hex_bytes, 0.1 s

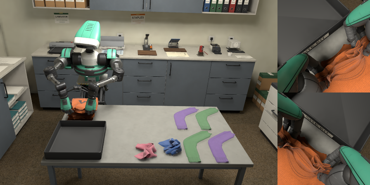R -480 930 1567, 11 79 60, 17 58 -80, 3, tips 16 39 124, 20 57 126, 4 57 125, -13 50 122, -27 52 109. L -355 931 1570, -15 79 59, 13 -58 81, 2, tips 15 -40 123, 19 -57 125, 4 -55 125, -12 -51 122, -28 -52 109. Base. Camera 1012, 1 44 90, 100 -3 0

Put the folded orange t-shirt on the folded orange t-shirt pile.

800800800800800800FFF800800800800800800800800800800800800800800800800800800800800800FFF800800800800800800800800800800800800800800800800800800
